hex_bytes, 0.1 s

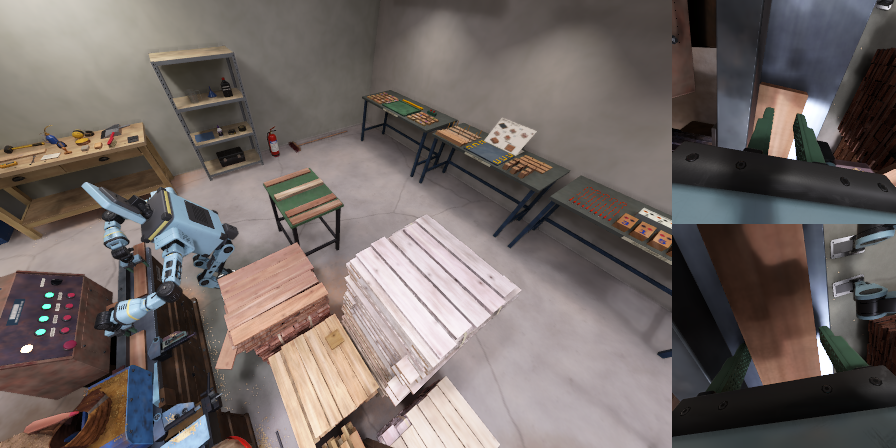R -1459 1488 877, 0 100 1, 85 0 53, 85. L -1197 1422 405, -1 100 0, 85 1 52, 26. Base. Camera 1490, 1 74 67, 100 -1 0

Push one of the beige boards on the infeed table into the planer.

8048027EC80080080038B93481C7FA7F67FB801C3C800800800
